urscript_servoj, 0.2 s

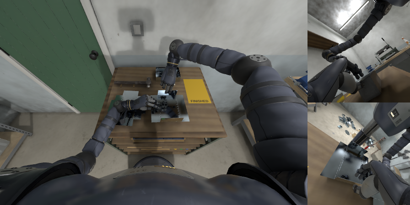R joints 88 18 -99 61 -56 96 52, 535 -85 147, 7 10 -99, -98 21 -5, 22, tips 15 28 124, 24 65 125, 6 65 125, -10 41 62, -22 39 56. L joints 11 15 -21 86 115 -68 -91, 440 -15 91, 4 -87 -48, -2 48 -87, 10, tips 15 -32 125, 24 -56 126, 6 -56 125, -10 -40 66, -21 -39 59. Torso joints 796. Base. Head 0 56. Camera 121 1 615, 56 0 -83, 0 -100 0
servoj([1.5277, 0.3110, -1.7307, 1.0663, -0.9808, 1.6736, 0.9062]) # right
rq_move(195) # right
set_thumb([0.015, 0.028, 0.124]) # right
set_index([0.024, 0.065, 0.125]) # right
set_middle([0.006, 0.065, 0.125]) # right
set_ring([-0.010, 0.041, 0.062]) # right
set_little([-0.022, 0.039, 0.056]) # right
servoj([0.1915, 0.2579, -0.3639, 1.5084, 2.0158, -1.1884, -1.5968]) # left
rq_move(229) # left
set_thumb([0.015, -0.032, 0.125]) # left
set_index([0.024, -0.056, 0.126]) # left
set_middle([0.006, -0.056, 0.125]) # left
set_ring([-0.010, -0.040, 0.066]) # left
set_little([-0.021, -0.039, 0.059]) # left
set_torso([0.796])
set_base([0.000, 0.000, 0.0000])
set_head([0.0014, 0.9774])

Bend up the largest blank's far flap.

servoj([1.4906, 0.4006, -1.6631, 1.0547, -0.8474, 1.6872, 0.9573]) # right
rq_move(194) # right
set_thumb([0.015, 0.029, 0.124]) # right
set_index([0.023, 0.065, 0.125]) # right
set_middle([0.006, 0.066, 0.125]) # right
set_ring([-0.010, 0.040, 0.066]) # right
set_little([-0.022, 0.039, 0.060]) # right
servoj([0.1898, 0.2556, -0.3606, 1.5102, 2.0214, -1.1906, -1.5977]) # left
rq_move(231) # left
set_thumb([0.015, -0.031, 0.125]) # left
set_index([0.024, -0.058, 0.125]) # left
set_middle([0.006, -0.051, 0.125]) # left
set_little([-0.021, -0.040, 0.060]) # left
set_base([0.000, 0.000, -0.0001])
set_head([0.0025, 0.9763])
